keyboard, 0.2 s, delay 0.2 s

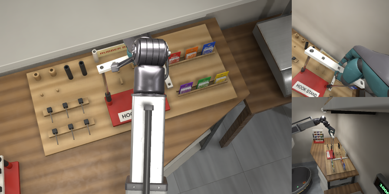R -31 986 516, 1 100 -3, -31 3 95, 1, tips 14 33 121, 15 65 122, 7 33 70, -8 29 64, -17 31 56. Camera 1324, 1 93 37, 100 -1 0

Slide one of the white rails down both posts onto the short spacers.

> r1 x1 thumb 1 0 1
